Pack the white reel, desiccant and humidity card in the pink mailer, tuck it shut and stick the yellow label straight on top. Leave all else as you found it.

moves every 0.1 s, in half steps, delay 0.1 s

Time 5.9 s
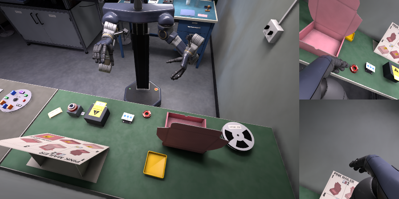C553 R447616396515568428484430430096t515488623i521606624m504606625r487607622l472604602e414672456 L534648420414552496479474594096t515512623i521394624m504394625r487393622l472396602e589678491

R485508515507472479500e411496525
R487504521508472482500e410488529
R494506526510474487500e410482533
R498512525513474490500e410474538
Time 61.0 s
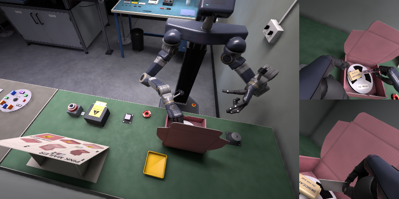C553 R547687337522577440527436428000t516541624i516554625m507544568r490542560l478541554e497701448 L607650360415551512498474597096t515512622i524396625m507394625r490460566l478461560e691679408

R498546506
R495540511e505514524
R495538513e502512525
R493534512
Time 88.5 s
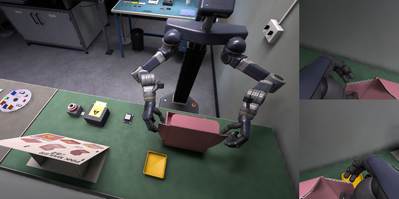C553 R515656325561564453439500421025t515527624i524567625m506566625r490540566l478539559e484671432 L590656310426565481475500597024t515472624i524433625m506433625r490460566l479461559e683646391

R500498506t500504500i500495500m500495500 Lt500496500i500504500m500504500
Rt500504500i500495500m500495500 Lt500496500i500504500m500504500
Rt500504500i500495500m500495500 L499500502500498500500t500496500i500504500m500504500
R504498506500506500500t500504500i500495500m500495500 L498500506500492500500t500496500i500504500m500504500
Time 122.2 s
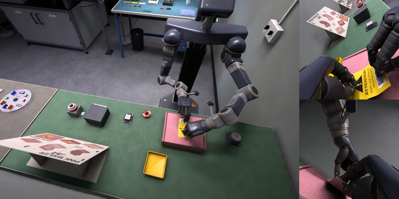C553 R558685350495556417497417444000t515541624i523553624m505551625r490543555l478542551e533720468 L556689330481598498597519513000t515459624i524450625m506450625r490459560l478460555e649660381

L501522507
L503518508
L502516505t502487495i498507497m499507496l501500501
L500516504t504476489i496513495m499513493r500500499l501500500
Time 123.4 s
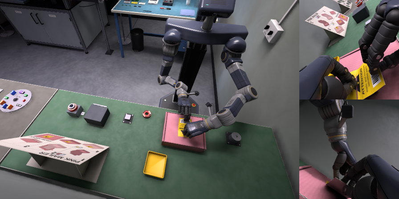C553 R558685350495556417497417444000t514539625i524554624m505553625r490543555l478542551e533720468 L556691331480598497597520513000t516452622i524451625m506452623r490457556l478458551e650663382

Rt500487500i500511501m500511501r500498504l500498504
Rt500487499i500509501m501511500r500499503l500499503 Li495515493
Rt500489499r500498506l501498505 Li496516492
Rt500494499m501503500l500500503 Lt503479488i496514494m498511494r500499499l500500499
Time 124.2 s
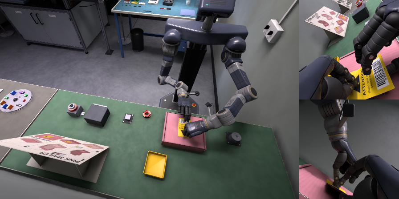C553 R558685352492558419495419442028t515523624i524565625m506566625r490541563l478540558e533720468 L556691332480598497597520512000t515454621i525451625m504453623r490456554l478457549e650663382

R506490531510512498500t500502500r500500502l501500501 Lt500498499i499502499m501500500r500502503l501502503
R507490535512510498500t500502500r500500502 Lt502485494i497509496m500506497r500502504l501502504
R504488543512510498500t499503500 Lt503474486i495515492m499512493
R494484554512504498500l500499501 Li495514493r500499500l501500500
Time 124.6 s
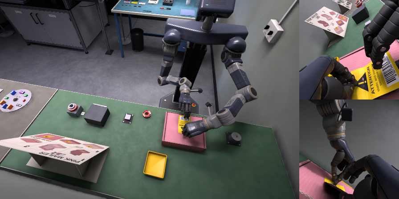C553 R558684359487564424489423437025t515526624i524565625m506566625r490541566l479540559e534720466 L556691332480598498597520512000t515452621i523450625m505453623r490458558l478459553e650663382

R478482558513498499500t500502500 Lt504477487i497516493r500499498l500499499
R450478552513490499500 Lt504475487i501519492m498512493
R428474548512484498500
R418468546509482499500
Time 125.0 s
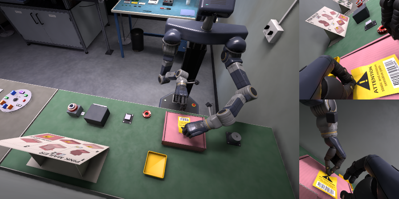C553 R549679370492571430493429430023t515528624i524565625m506566625r490541566l479539560e535720473 L556691331480598497597521513000t516452621i525450625m506453624r490457556l478458551e650663382

R418466546509482499500 Lt503476487i494515492l500500499
R420466544509482499500 Lt502483492i494510495m499509495r500499498l500499498
R426470542507482499500e454494465 Lt500492496i497506498m499504498
R438474534506484500500e449492467 Lt499500499i500503499m499500500r500499498l500499498
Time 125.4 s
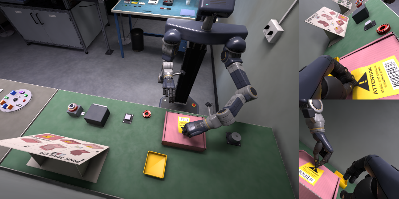C553 R532672380501575434502434425023t515528624i524565625m506566625r490541566l479539560e530720469 L556691332480598497597520513000t515451621i524450625m504453624r490456555l478457550e650663382

R452482525506488500500 Lt499506501i501500500m501497502l501500500
R477490514 Lr500501502l501501502
Lm500497502r500502504l501502504
R500498500500498500500 Lr500502504l501502504
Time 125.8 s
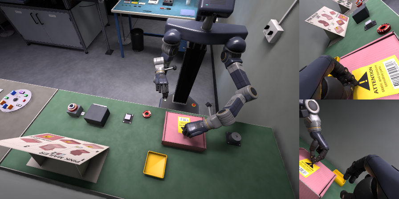C553 R525670384504577436506436424023t515528624i524565625m506566625r490541566l479539560e525718466 L556691331480598497597520513000t515454621i525450625m505453624r490457556l478458551e650663382

Lr500501503
R500500500 Lt499504500i500499500l500500502
Lm500497502r500500501l500500501
Li501499501m499496502r500500501
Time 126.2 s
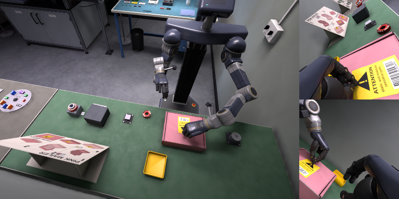C553 R525670383505576436507436424023t515528624i524565625m506566625r490541566l479539560e524718465 L556691332480598497597520513000t515455620i525450625m505453624r490458559l478459554e650663382

hold
R503500499
hold
Lt500503501
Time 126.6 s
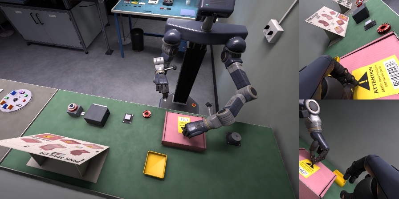C553 R526670383505576436507436424023t515528624i524565625m506566625r490541566l479539560e525718465 L556691331480598497597520513000t515456621i525451625m504453624r490458560l478460554e650663382

R499500502
hold
L501512498
L501512492
L500512485
L500512480
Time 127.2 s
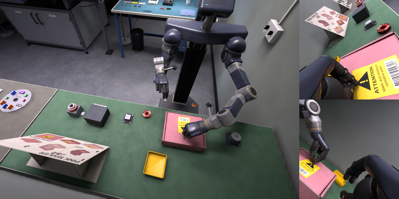C553 R526670384505576436507435424023t515528624i524565625m506566625r490541566l479539560e525718465 L556691330480598498597520512000t515456621i525450626m504453624r490458560l478460554e648662382

L501512483
hold
hold
hold
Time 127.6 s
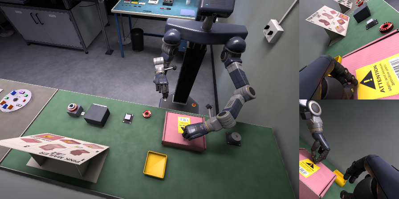C553 R525670383505576436507436424023t515528624i524565625m506566625r490541566l479539560e525718465 L556691328480598498597520512000t516456621i526449626m504453623r490458560l478460554e646662381

L503496499i499500500
L498482504499498497500t499502501i499501500
L483480519500494500500e503488497
L471490533500492500500t501489496i498507497m500506497l501500501e504492500
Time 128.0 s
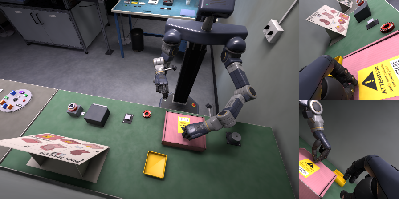C553 R525670383505577436507436424023t515528624i524565625m506566625r490541566l479539560e524718465 L554689329481598497597519514000t515458622i525450626m504449626r490458560l478460554e647660381

L474504530500494500500t503477490i496512495m501512493l501500500
L486514518500496500500t503475488i496511495m500512493r499499497l500499498
L494516508t503486493i498505497m501506496
L501512503t500496498i499499500m499502499l500500498
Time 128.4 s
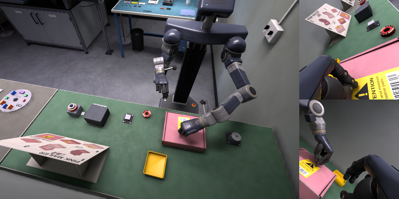C553 R525670383505576436507436424023t515528624i524565625m506566625r490541566l479539560e525718466 L550691333481598497597519518000t516453621i526454624m507452624r490458558l478459553e647661381

L518508499t498504500i500496501m497498501r500499498l500499498
L537506494t499506501m501497502r500499498
L549506492r500500501l501500500
L550506495i500499501r500501502l501501502
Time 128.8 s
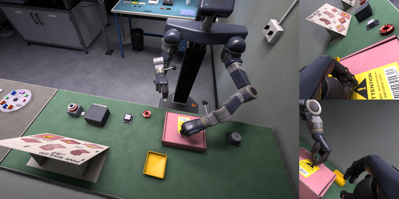C553 R525670383505576436507436424023t515528624i524565625m506566625r490541566l479539560e525718466 L555691333481598496596520518000t515455620i526450625m505450625r490457556l478458551e651663382

L542498498t499504501m500499501r500501503l501501503
L529492504r500501502l500501502
L515490517t501490497i498506498m499506497r500501502l500501502e521494502
L506492531t503478491i496512495m500512493r500501500l500501500
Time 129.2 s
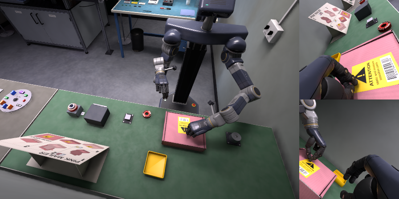C553 R525670383505577436507436424023t515528624i524565625m506566625r490541566l479539560e525718465 L562690334481598497596519518000t514457620i525450626m504450625r490459560l478460554e657663383

L502504527t499509503i500498501m501498501r500501506l501501505
L494516515t499509503m502496502r500501506
L477514514
L464506519t499507502
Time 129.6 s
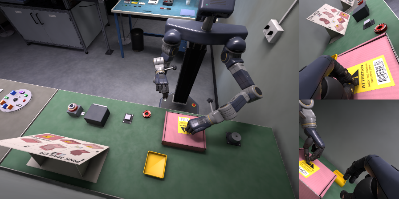C553 R526670383505576436507436424023t515528624i524565625m506566625r490541566l479539560e524718465 L560691337481598496596520518000t515457621i525450626m505453623r490460566l479461559e658664383

L463506526i500499500
L478506527
L509506525t499505502i500499500
L534506523t500504502m501498501e537510511
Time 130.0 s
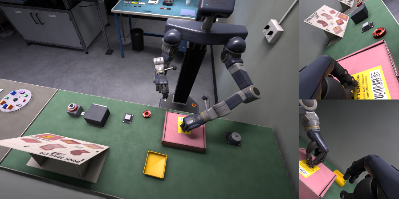C553 R525670383505576436507436424023t515528624i524565625m506566625r490541566l479539560e525718465 L556691342481598496596520518000t514460622i524452625m505449625r490460566l479461559e657664383

L536508524t502497499i499503499m500504498r500500499l500500499e537508511
L520508526t503485493i497509496m500511494r500500497l500500498e523506508
L491506527t505476488i496513493m499515491l500500497e500502500
L470504529t505476489i496512493r500500497e484498496
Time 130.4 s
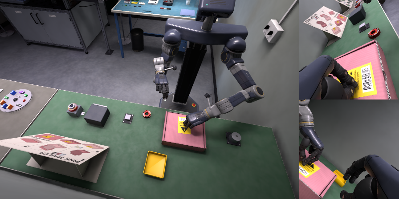C553 R526670383505577436507436424023t515528624i524565625m506566625r490541566l479539560e524718465 L559692347481598496596520518000t513458621i522455624m506452623r490460563l479461557e662665385

L479504530r500500497l501499498
L502504527i499512493r500500497l501499498
L527504522r500500497l501499498
L542504518i498514493m498514492r500499497l500500498
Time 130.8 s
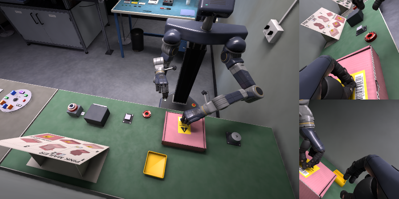C553 R525670383505576436507436424023t515528624i524565625m506566625r490541566l479539560e525718465 L559692352481598496596520518000t514455621i521452624m506451624r490460560l479460554e663666385

L522504516m498514492r500499497l500500498
L487504514t505479489l500500498
L461504514r500499498l500499498
L456502512e467488486
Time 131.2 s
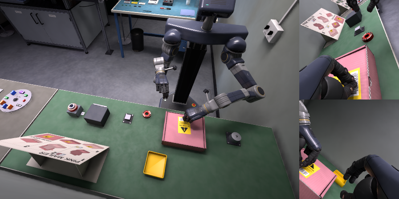C553 R526670383505577436507436424023t515528624i524565625m506566625r490541566l479539560e525718465 L558692355481598497596520518000t514455621i523453624m506452624r490459557l479459552e663666385

L471502507t503486493i497509496m499509495r500499498l500499498
Lt503494497i499505498m499505498r500499498
Lt502503500i500501500m499501500r499499498l500499498
Lt502507502i501498501m499498502r499499499l500499499
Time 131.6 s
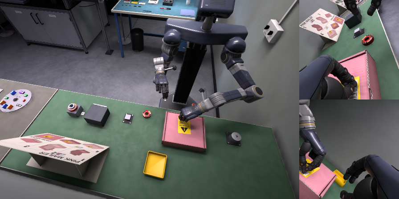C553 R525670383505576436507436424023t515528624i524565625m506566625r490541566l479539560e524718465 L554692356481598497596519518000t515457621i524452625m505452624r490458555l478458550e661665384

L500500500t501507501r499499501l500500501
L500482500t501510502i502492502m500491502r500500503l500500502
L503458499t500518502i503482502m500479503r500502508l501502506
L514440497499498502500t500521502i502477501m501478501r500502506l501503508
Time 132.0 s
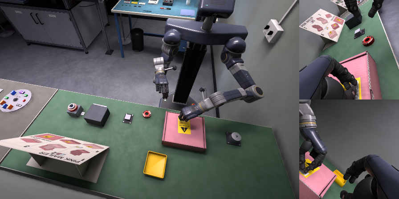C553 R525670383505577436507436424023t515528624i524565625m506566625r490541566l479539560e524718465 L554688355481598497597519518012t516469623i526443627m505442627r490458558l478458552e660663384

L528436496498494506500t500516501i499480499m501480499r500502507
L552442490496490509500i498487498r500501505e549486512
L574450484496486514500i498494499r500500502l500500502e566498524
L584452481496484516500r500500501e574506531
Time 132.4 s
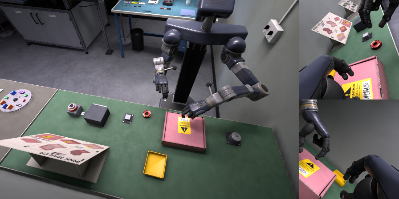C553 R525670383505576436507436424023t515528624i524565625m506566625r490541566l479539560e525718465 L564675353475597493593526524047t516485624i524422626m506422626r490460565l478461559e670660386

L583456483496482516500t499500501i499500500
L579456482496484514500r500500501l501500500
L574458484496486514500t499499500m500501500
L562466487495488511500
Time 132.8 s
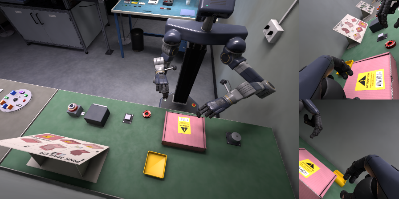C553 R525670383505577436507436424023t515528624i524565625m506566625r490541566l479539560e524718465 L581666348465593486586537534048t515485625i524422626m506422626r490460566l479461559e684663394

L546476489497490507500e529502523
L524486495498494504500
hold
hold
